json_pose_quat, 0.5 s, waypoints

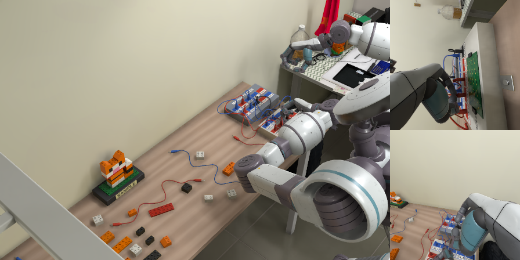R 633 -402 272, 0 57 -82, 100 1 0, 7, tips 24 39 134, 26 77 135, 9 54 93. L 601 -315 73, 58 57 -58, -75 66 -10, 0, tips 23 -48 133, 28 -67 136, 9 -54 86. Camera -245 1157 1560, 50 -54 -68, -74 -67 -1
{"right": {"position": [0.633, -0.402, 0.272], "rotation": [0.212, -0.671, -0.678, -0.212], "gripper": 0.007, "thumb": [0.024, 0.039, 0.134], "index": [0.026, 0.077, 0.135], "middle": [0.009, 0.054, 0.093]}, "left": {"position": [0.601, -0.315, 0.073], "rotation": [0.434, -0.387, 0.800, 0.147], "gripper": 0.000, "thumb": [0.023, -0.048, 0.133], "index": [0.028, -0.067, 0.136], "middle": [0.009, -0.054, 0.086]}}

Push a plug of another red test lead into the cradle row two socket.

{"right": {"position": [0.635, -0.402, 0.272], "thumb": [0.024, 0.038, 0.134]}, "left": {"position": [0.603, -0.311, 0.055], "rotation": [0.433, -0.385, 0.801, 0.152], "thumb": [0.026, -0.060, 0.127], "index": [0.030, -0.053, 0.129], "middle": [0.009, -0.055, 0.082]}}
